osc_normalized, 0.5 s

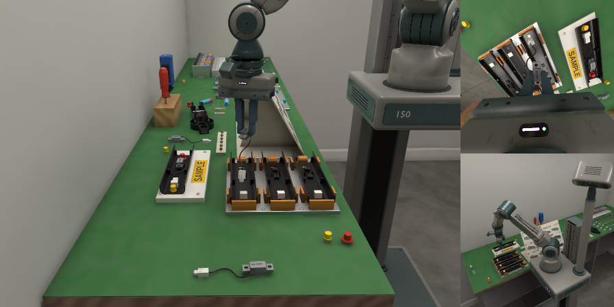R 284 -449 161, 0 0 -100, -33 -94 0, 15. Base. Camera 1066 -452 446, -91 -4 -40, -4 100 -1

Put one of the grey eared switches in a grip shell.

[-0.173, -0.071, -0.052, 0.002, -0.003, 0.488, 1.00, 0.000, 0.000, 0.000]
